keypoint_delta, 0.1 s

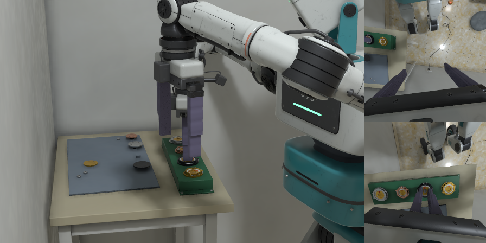R 10 561 1467, 0 100 0, -8 0 -100, 16. L -10 401 1130, 0 100 0, 42 0 -91, 128. Base. Camera 1414, 0 31 95, 100 1 0

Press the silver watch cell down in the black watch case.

R500495496499500500499500500 B500500500
